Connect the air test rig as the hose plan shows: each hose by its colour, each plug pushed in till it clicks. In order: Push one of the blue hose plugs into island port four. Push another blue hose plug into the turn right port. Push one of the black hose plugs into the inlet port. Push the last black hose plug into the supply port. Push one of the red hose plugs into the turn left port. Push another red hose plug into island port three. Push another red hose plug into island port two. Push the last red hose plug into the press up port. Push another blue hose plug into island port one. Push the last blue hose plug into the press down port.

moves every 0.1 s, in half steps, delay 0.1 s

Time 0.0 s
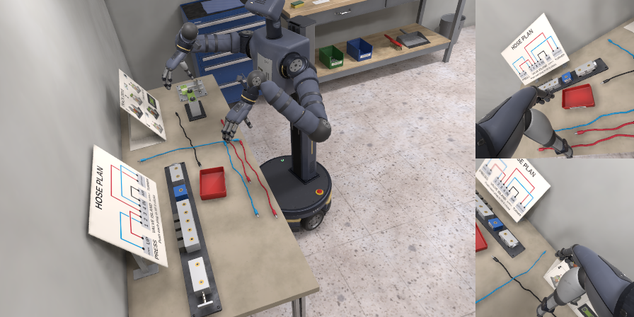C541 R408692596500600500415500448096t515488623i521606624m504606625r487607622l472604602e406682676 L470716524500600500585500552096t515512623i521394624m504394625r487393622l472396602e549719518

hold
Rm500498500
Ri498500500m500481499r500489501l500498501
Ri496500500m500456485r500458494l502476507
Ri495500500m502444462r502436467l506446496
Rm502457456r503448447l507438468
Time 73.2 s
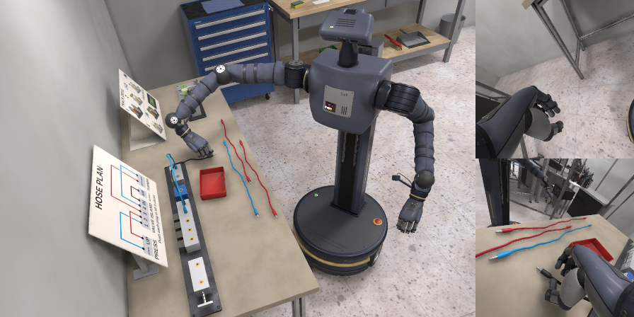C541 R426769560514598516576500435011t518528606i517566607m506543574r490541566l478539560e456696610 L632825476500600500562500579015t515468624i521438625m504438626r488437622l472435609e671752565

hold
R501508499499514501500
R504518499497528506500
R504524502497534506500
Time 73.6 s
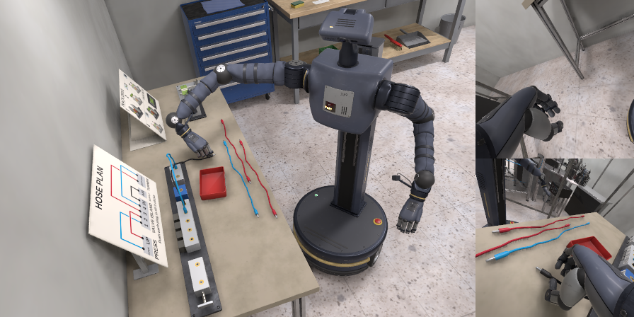C541 R426771560514598513569500428011t518528606i517566607m506543574r490541566l478539560e457696614 L632825476500600500562500579015t515468624i521438625m504438626r488437622l472435609e671752565

R504524502496532504500
R503526500497522503500
R501524499499510501500
R501516499
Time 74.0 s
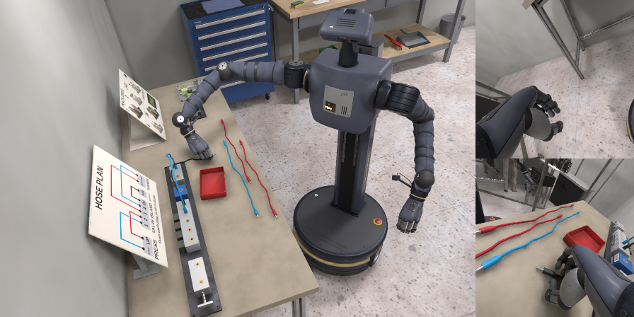C541 R426775560513599510557500418011t518528606i517566607m506543574r490541566l478539560e458697619 L632825476500600500562500579015t515468624i521438625m504438626r488437622l472435609e671752565

R501508499
R500502500
hold
hold
hold
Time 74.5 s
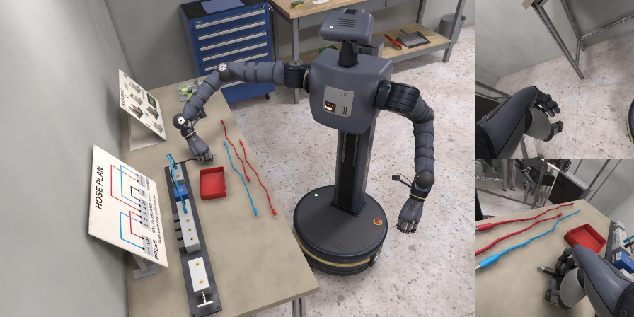C541 R426777560513599509556500417011t518528606i517566607m506543574r490541566l478539560e458698618 L632825476500600500562500579015t515468624i521438625m504438626r488437622l472435609e671752565

Rt500504500i501496501
hold
Rt500504500i501495500
Ri500495500
Rt500502500i500495500
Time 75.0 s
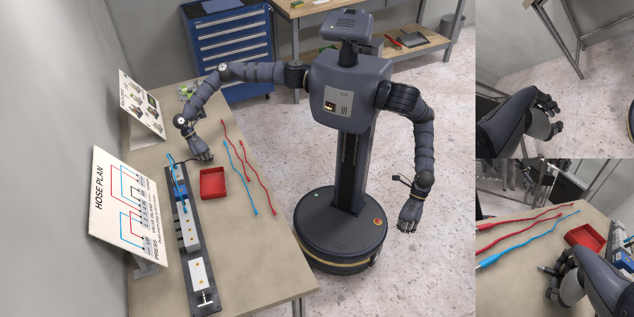C541 R426777560513599509556500417005t518532607i519561608m506543574r490541566l478539560e458698618 L632825476500600500562500579015t515468624i521438625m504438626r488437622l472435609e671752565

Rt500502500i500495500
Rt500503500i501495500
Rt500500499i500499500
Rt500505496i501493495m500500499r500500499l501500499
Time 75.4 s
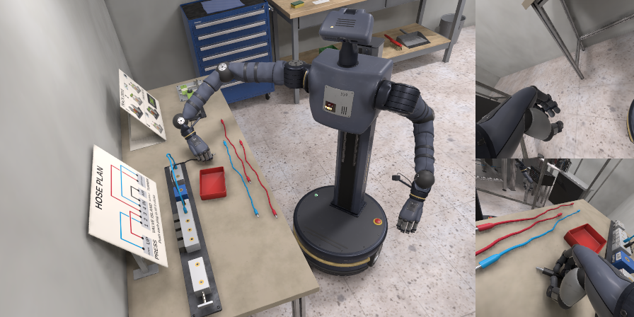C541 R426777560513599509556500417001t518534607i519557609m507543574r490541566l478539560e458698618 L632825476500600500562500579015t515468624i521438625m504438626r488437622l472435609e671752565

Rt501511493i502489492m500500497r500500497l501500497
Rt502513493i503487492
Rt502514493i503487493m500500497r500500497
R500488500t501513494i502488494m500500497r500500497l501501497
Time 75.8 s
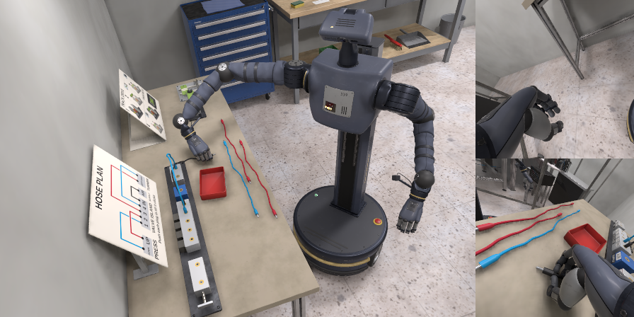C541 R426777560513599509556500417000t518535606i519555608m507544571r490541563l479539557e458698618 L632825476500600500562500579015t515468624i521438625m504438626r488437622l472435609e671752565

R500470500499500501500t501511494i502490494m500500497
R500454500494500508500t500512494i502488493m500500497r500500497
R503448500486498518500t501512494m500500497r500501497l500500498
R501446499480498526500
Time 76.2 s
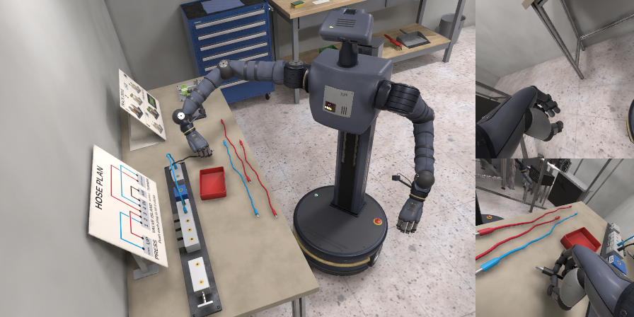C541 R426770560509599506556500417000t518535606i520555608m507544568r490541560l479540554e459697622 L632825476500600500562500579015t515468624i521438625m504438626r488437622l472435609e671752565

R500448494479498530500i501488493m500500497r500501497l500500498
R500450489479496530500t502513493m500500497l500501498
R498454483478496529500i501487492
R495458474478496529500t502514492m500501498r499501499
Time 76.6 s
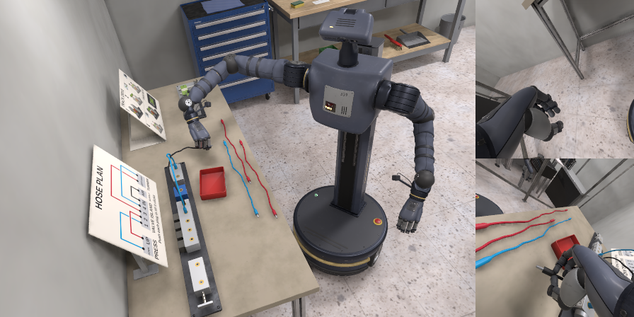C541 R425759557487599491558500419000t517535606i519554608m507544564r490542557l479540552e465697635 L632825476500600500562500579015t515468624i521438625m504438626r488437622l472435609e671752565

R493464469479498527500t502515492i503487492l500501499
R492470461479498527500i503486491
R491478457478496529500t502516491r500501499
R491484454478496529500
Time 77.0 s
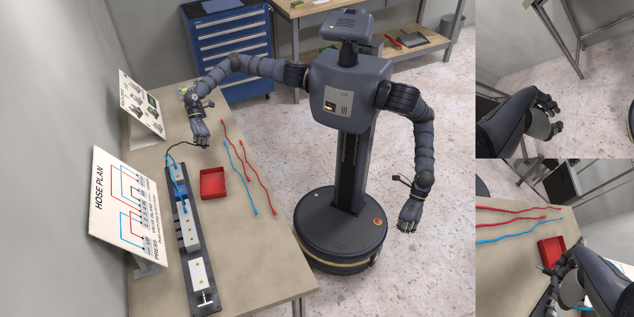C541 R423752550467591475560500420000t517535607i519554608m507545563r490542556l478542551e469698640 L632825476500600500562500579015t515468624i521438625m504438626r488437622l472435609e671752565

R492490453478498529500t503518489i504484489
R492492453478498529500t503519488i504483488
R492494453476496527500t503521487i504481486
R491494451476496527500t504522485i505480485
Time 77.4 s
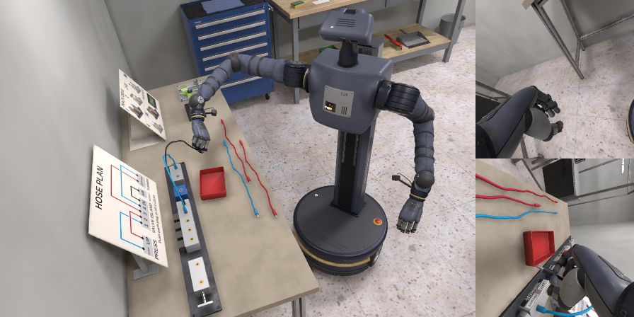C541 R420749539450577461562500421000t517535606i519554608m507545563r490543556l478542551e469698641 L632825476500600500562500579015t515468624i521438625m504438626r488437622l472435609e671752565

R491494451475496529500t504523484i505479484
R491494451475496529500t504524483i505478483
R491494451476496527500
R491494454479500527500
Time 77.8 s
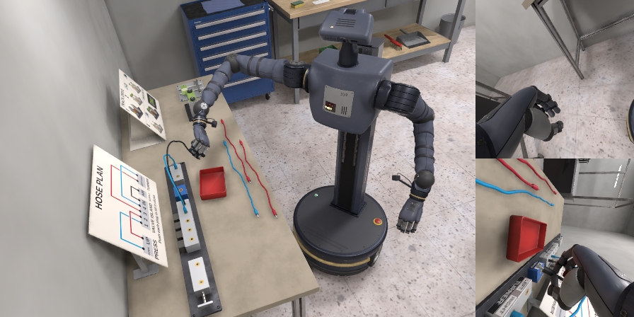C541 R417747527436554446564499423000t517536606i519554608m507545563r490543556l478542551e467698637 L632825476500600500562500579015t515468624i521438625m504438626r488437622l472435609e671752565

R491494454482504525500
R491494454484506521500
R489494453490518512500
R489494450498532504500
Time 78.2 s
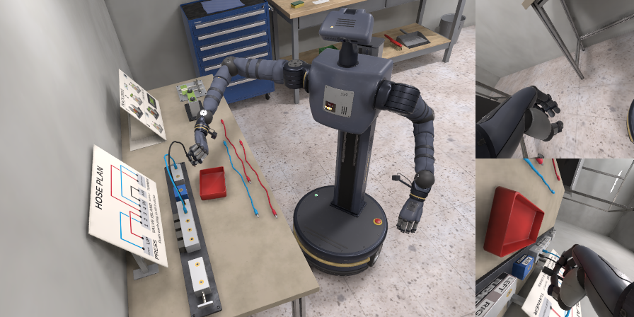C541 R414745518427539444561500421000t517536606i519554608m507545563r490543556l478542551e464699633 L632825476500600500562500579015t515468624i521438625m504438626r488437622l472435609e671752565

R490490447501536499500e473480446
R488490449501538499500e474488442
R488502454503538497500e477494434
R484498455499536499500
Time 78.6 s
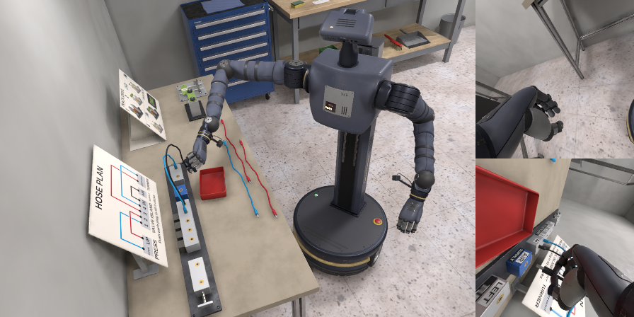C541 R411744508415540466537500407000t517536606i519554608m507545563r490543556l478542551e459697622 L632825476500600500562500579015t515468624i521438625m504438626r488437622l472435609e671752565

R479508459499536499500 L500500500
R473514462501536499500
R470518470501536499500
R468524480500536497500
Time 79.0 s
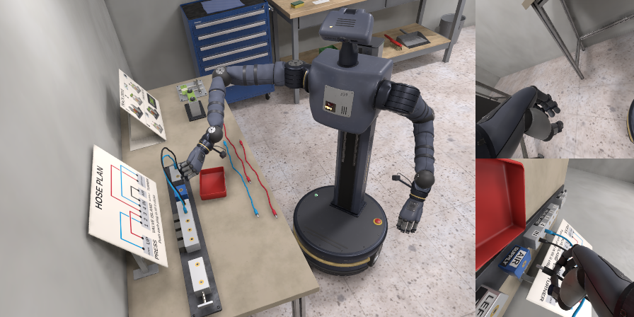C541 R406746501410541489512500401000t517536606i519554608m507545563r490543556l478542551e455697606 L632825476500600500562500579015t515468624i521438625m504438626r488437622l472435609e671752565

R469528490499524499500
R473526497500512500500
R481518503
R493506501
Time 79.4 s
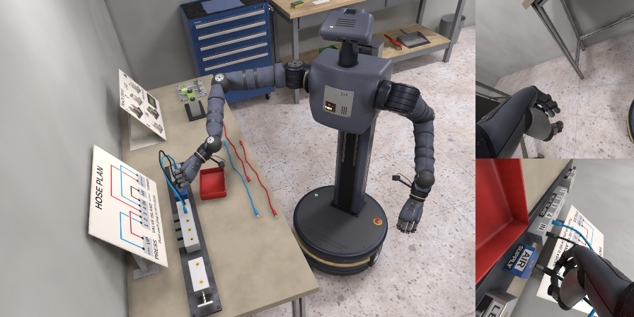C541 R400752500410543504496500400000t517536606i519554608m507545563r490543556l478542551e454700596 L632825476500600500562500579015t515468624i521438625m504438626r488437622l472435609e671752565

hold
hold
R500500500
R496502498
R489506497
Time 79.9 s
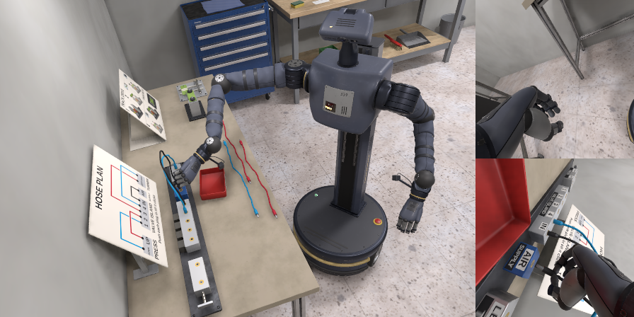C541 R399752499409542503496500400000t517536606i519554608m507545563r490543556l478542551e454700595 L632825476500600500562500579015t515468624i521438625m504438626r488437622l472435609e671752565

R489508497
R494508497e500498494
R499508499e499498490
R501510499
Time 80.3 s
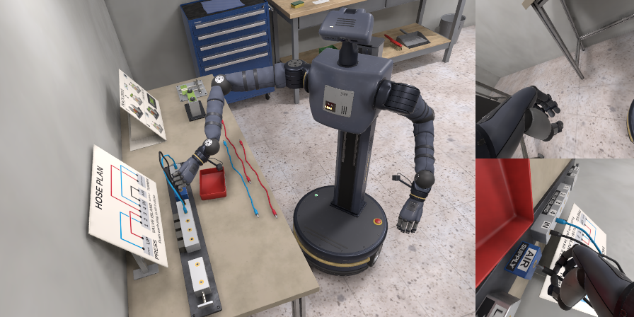C541 R397754499409542503496500400000t517536606i519554608m507545563r490543556l478542551e454701594 L632825476500600500562500579015t515468624i521438625m504438626r488437622l472435609e671752565

R503510500
R507504502499500496500
R510504502499500493500
R511502500500500492500
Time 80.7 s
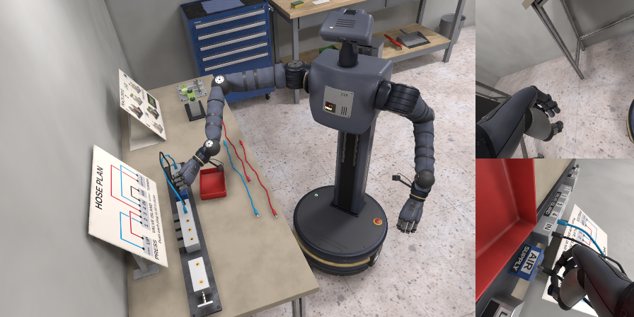C541 R398756499410544503496499400000t517536607i519554608m507545563r490543556l478542551e454701594 L632825476500600500562500579015t515468624i521438625m504438626r488437622l472435609e671752565

R511504500500500492500
R514504501500500492500
R514506501502500493500t504525482i505477481
hold
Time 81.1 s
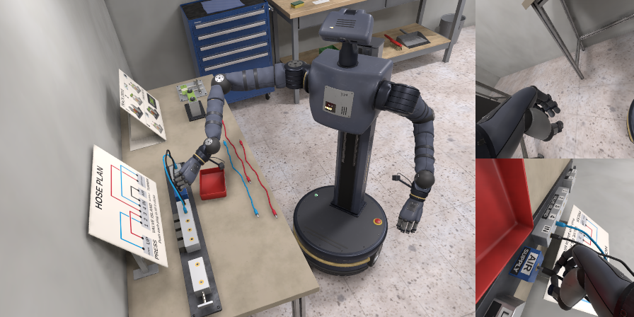C541 R400756499413549503496499400000t517536607i519554609m507545563r490543556l478542551e454700594 L632825476500600500562500579015t515468624i521438625m504438626r488437622l472435609e671752565

R507506499500498497500
hold
hold
hold
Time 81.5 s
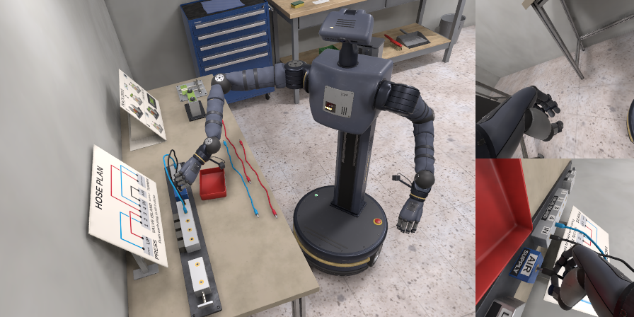C541 R400756499413549503496499400000t516536607i519554609m507545563r490543556l478542551e454700595 L632825476500600500562500579015t515468624i521438625m504438626r488437622l472435609e671752565

R504518504
R503528506
R504534507
R503532506
R502538509503500497500
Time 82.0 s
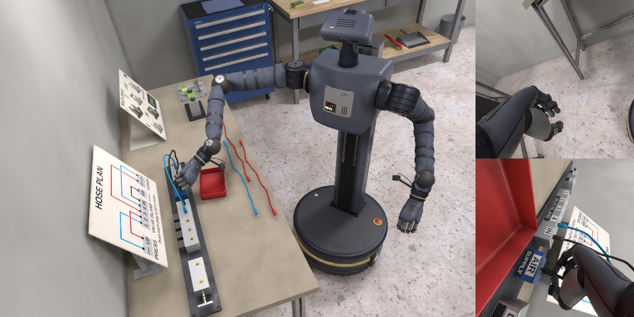C541 R400758499413549502496499400000t516537607i519554609m507545563r490543556l478542551e454701595 L632825476500600500562500579015t515468624i521438625m504438626r488437622l472435609e671752565

R502540509
R500534508
hold
hold
R500522506t505521485i505478483m500500501r500500501l500500501
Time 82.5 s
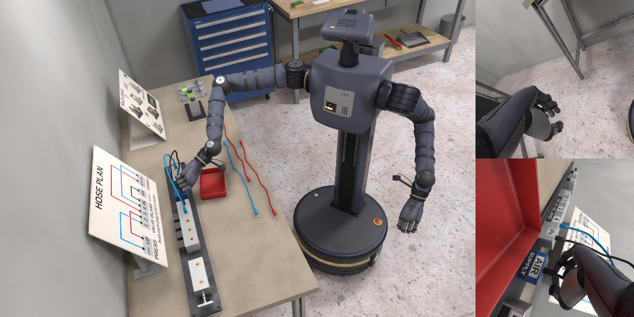C541 R400759499413549502496498400000t515537606i519555609m507545563r490543556l478542551e454702595 L632826476500600500562500579015t515468624i521438625m504438626r488437622l472435609e671752565

R500514503t504510493i503490492m500499505r500499504l501498502
R499506501t503497499i500505498m500498508r500498509l501498505
R499500501t502491502i499511499m500499506r500499506l501498507
R500496500t502490503i499511500m500500507l500499506
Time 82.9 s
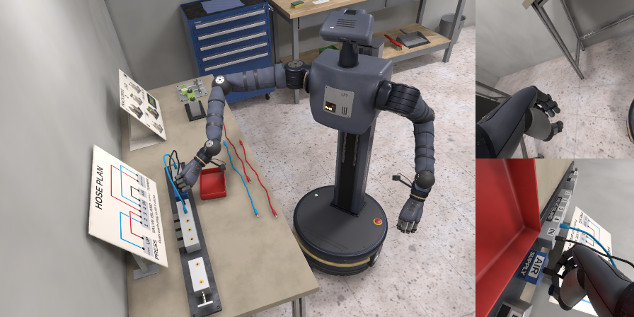C541 R400759499413550503496499400000t516536605i519556607m507543567r490542560l479540553e454702595 L632825476500600500562500579015t515468624i521438625m504438626r488437622l472435609e671752565

R504492499t501491502i499509501r500500502
R521480497t500498499i500502500l500500502
R538468497499502499500e500478508
R547468498499510490500r500499501
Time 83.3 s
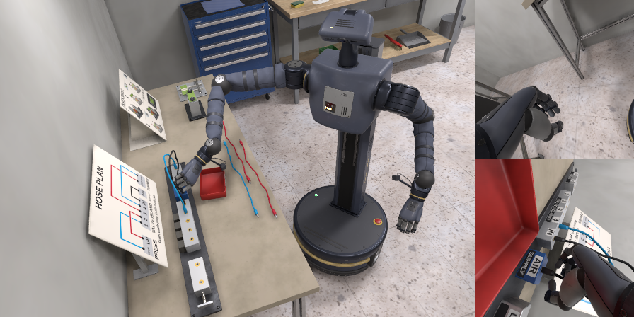C541 R402757499413550503497500400014t518527608i517567608m507543574r490541564l478539559e454701595 L632825476500600500562500579015t515468624i521438625m504438626r488437622l472435609e671752565

R551476499500518479500i500499500r500499501
R554484499498522472500
R551488502496524471500r500500501
R551490508496524471500
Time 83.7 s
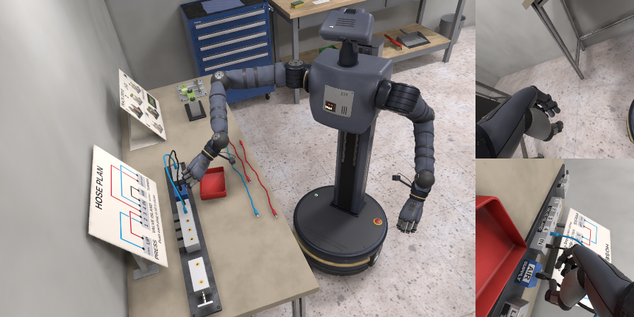C541 R413752499421561511486500401011t518528606i518566607m507543574r490540566l478539560e454696594 L632825476500600500562500579015t515468624i521438625m504438626r488437622l472435609e671752565

R550494514496524471500
R550496516493524471500
R550500516491524473500
R547502519490524474500e500494508
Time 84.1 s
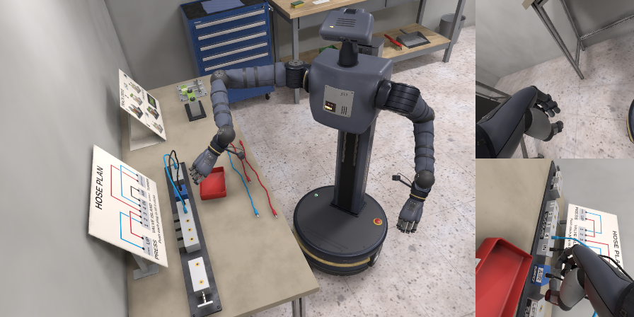C541 R425751502439576520469500405011t517528606i518566607m507543574r490540566l479539560e454695593 L632825476500600500562500579015t515468624i521438625m504438626r488437622l472435609e671752565

R549502521490524474500e501492507
R547502522488524475500
R549504523487524474500
R547500522485524475500
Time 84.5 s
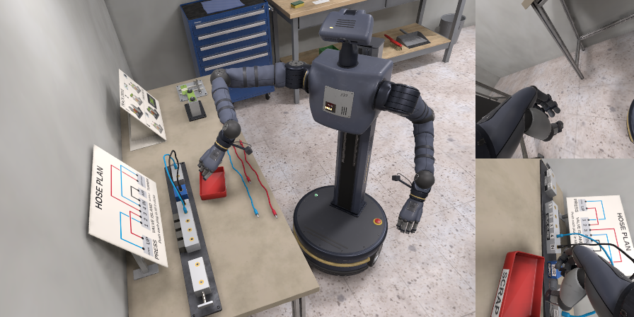C541 R436753506458588522452500412011t517528606i518566607m507543574r490540566l479539560e454694595 L632826476500600500562500579015t515468624i521438625m504438626r488437622l472435609e671753565

R547504522485524475500
R547504522484524477500
R549504521483524478500
R549504523483524478500
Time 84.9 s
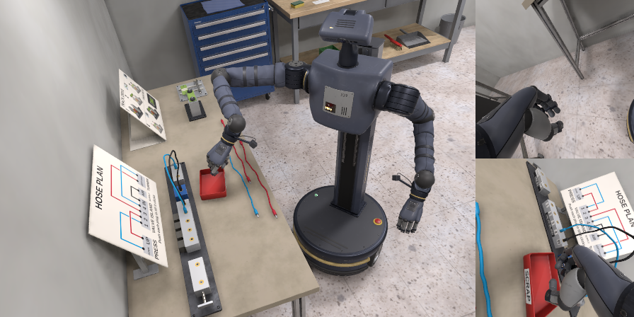C541 R447753511478596517437499422011t517528606i518566607m507543574r490540566l479539560e454696600 L632825476500600500562500579015t515468624i521438625m504438626r488437622l472435609e671752565

R549504523480524478500
R549504523478524479500
R550504522480522481500
R549508521478522482500e506504530
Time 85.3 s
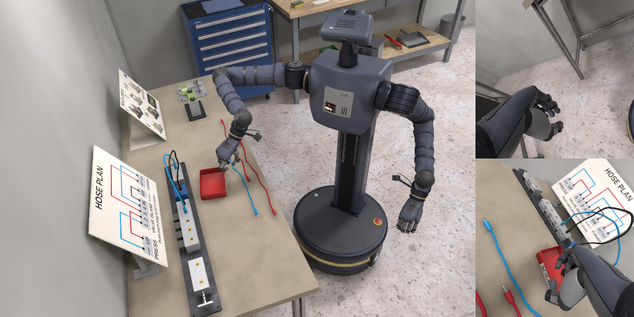C541 R459754515496600504424499435011t517528606i518566607m507543574r490540566l479539560e455698607 L632825476500600500562500579015t515468624i521438625m504438626r488437622l472435609e671752565

R547512522478524482500
R546520520477524483500
R542528519475524485500
R533538516477524486500
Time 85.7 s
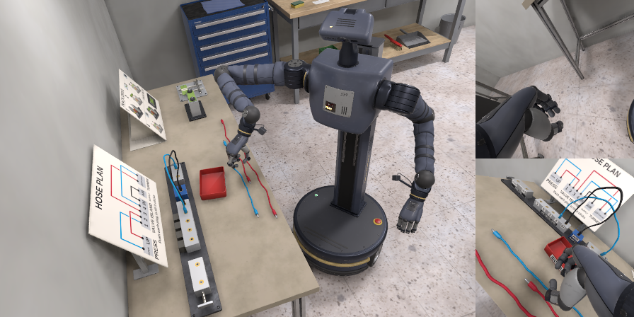C541 R469757519507599487414500449011t517528606i518566607m507543574r490540566l479539560e456700613 L632825476500600500562500579015t515468624i521438625m504438626r488437622l472435609e671752565

R524546511475522488500
R514550506478520491500
R506546503482516492500
R501530501490508495500
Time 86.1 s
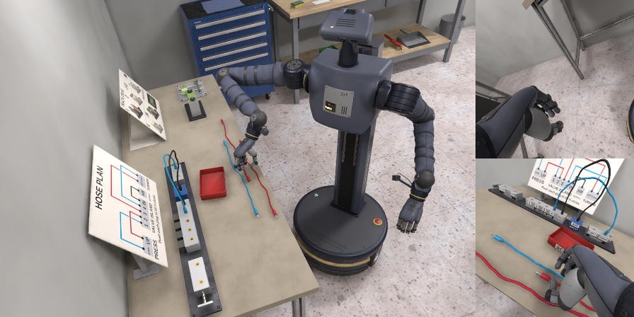C541 R475766521512594468407499464011t517528606i518566607m507543574r490540566l479539560e458705617 L632825476500600500562500579015t515468624i521438625m504438626r488437622l472435609e671752565

R499514501
hold
R500500500500500500500
hold
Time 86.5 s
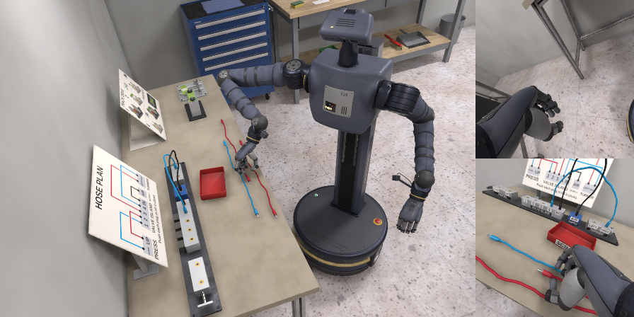C541 R475770521513592463405500467011t517528606i518566607m507543574r490540566l479539560e458707617 L632825476500600500562500579015t515468624i521438625m504438626r488437622l472435609e671752565

hold
R497522494500506500500t500502500i500499500
R493542490500510500500t501508497i501493497m500500498r500500498l500500498
R495544491t500502499i500498499m499500500r500500499l501500500e497516473
R496532496t500508497i501492497m500500498r500500498l500500499
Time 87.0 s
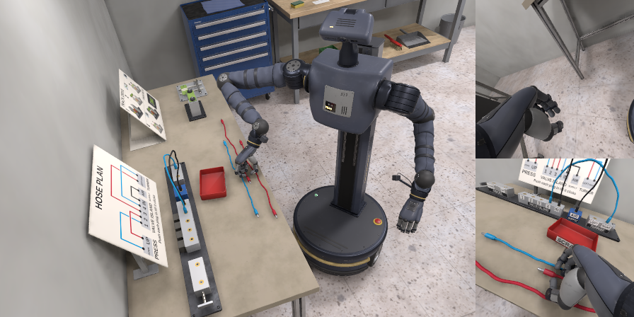C541 R474775519511592463404500471005t518532605i518562606m507543573r490540565l478539559e458709614 L632825476500600500562500579015t515468624i521438625m504438626r488437622l472435609e671752565

R500518500t500499502i500501502m500500502r500500501l500500501
R501508501500502500500t500502500i500497500m500501500r499500500l500501500
Rt500502500i500496500m500500497r500500497l501501498
Rt499498501i499502502m500500501r500500501l500500501
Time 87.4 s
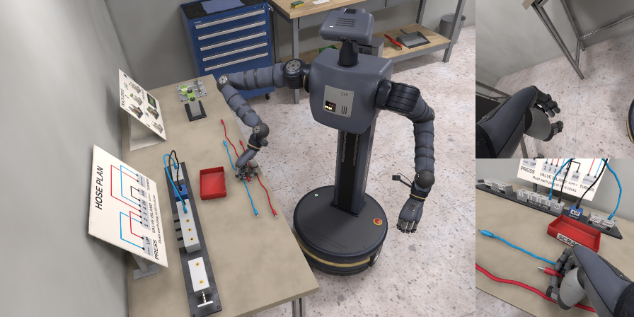C541 R474778519510592462404499472003t518534605i518560606m506544573r490540565l478539559e457711613 L632825476500600500562500579015t515468624i521438625m504438626r488437622l472435609e671752565

hold
Rt500496501i499504502m500500502r500500502l500500501
Ri499503502m500500501r500500501l501500500
Rt500499500i499503502
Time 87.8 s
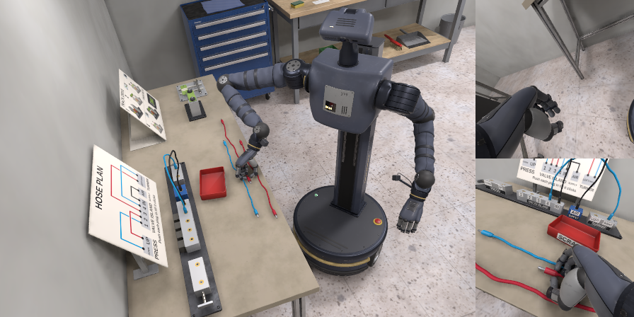C541 R474778519510592462404499472006t517531606i518561607m507543574r490540566l479539559e457711612 L632825476500600500562500579015t515468624i521438625m504438626r488437622l472435609e671752565

hold
Rt500504500i500498502
Rt500505500i500496501
hold
Rt500503500i501495500
